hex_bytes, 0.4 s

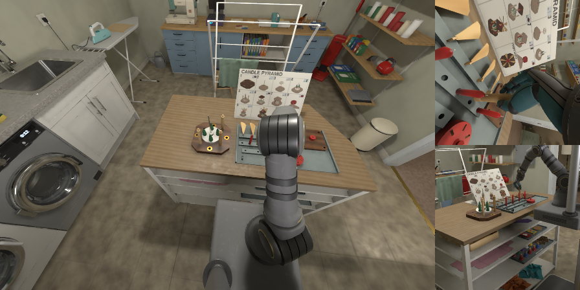R 386 581 493, 48 87 -12, 23 0 97, 12, tips 12 25 104, 20 49 106, 6 50 105. Base. Camera 709, 0 81 58, 100 0 0

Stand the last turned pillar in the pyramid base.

B0FA3D4666E97F9619FFF806811803800800800800800800800800800
